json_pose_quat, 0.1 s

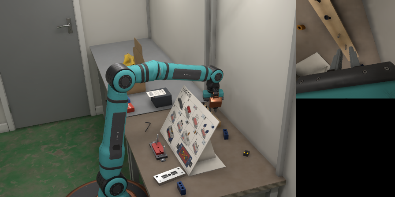R 640 297 82, 0 0 -100, 100 2 0, 20. Base. Camera 360 -1512 1108, -4 89 -46, 100 1 -6
{"arm": {"position": [0.640, 0.297, 0.082], "rotation": [0.001, 0.701, 0.713, 0.000], "gripper": 0.020}, "base": [0.000, 0.000, 0.000]}

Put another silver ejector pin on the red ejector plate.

{"arm": {"position": [0.640, 0.297, 0.061], "rotation": [0.001, 0.701, 0.713, 0.001]}}
